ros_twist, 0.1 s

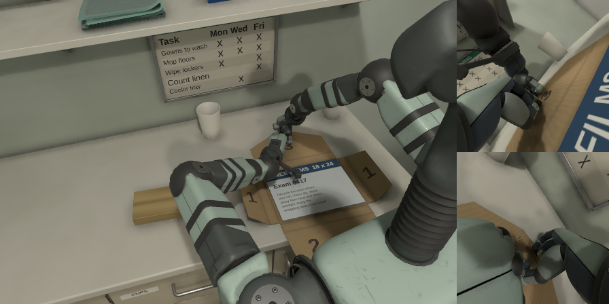R 643 -168 4, -11 1 -99, 99 -11 -11, 18, tips 14 16 91, 14 57 90, 5 37 62, -8 34 56. L 598 -132 12, 44 -40 -80, -61 52 -59, 0, tips 18 -37 68, 15 -40 104, 5 -36 62, -8 -34 56. Base. Camera -82 313 737, 69 -26 -67, -41 -91 -7

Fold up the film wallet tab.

right_twist: {linear: {x: 0.017, y: -0.013, z: 0.141}, angular: {x: 0.01, y: -0.35, z: 0.01}}
right_gripper: {position: 0.021}
right_thumb: {thumb_x: 0.000, thumb_y: 0.000, thumb_z: 0.000}
right_index: {index_x: -0.005, index_y: 0.015, index_z: 0.003}
right_middle: {middle_x: 0.000, middle_y: 0.000, middle_z: 0.000}
right_ring: {ring_x: 0.000, ring_y: 0.000, ring_z: 0.000}
left_twist: {linear: {x: -0.066, y: 0.106, z: 0.152}, angular: {x: -0.03, y: -0.05, z: -0.52}}
left_gripper: {position: 0.000}
left_thumb: {thumb_x: 0.000, thumb_y: 0.000, thumb_z: 0.000}
left_index: {index_x: 0.000, index_y: 0.000, index_z: 0.000}
left_middle: {middle_x: 0.000, middle_y: 0.000, middle_z: 0.000}
left_ring: {ring_x: 0.000, ring_y: 0.000, ring_z: 0.000}
cmd_vel: {linear: {x: 0.000, y: 0.000}, angular: {z: 0.00}}
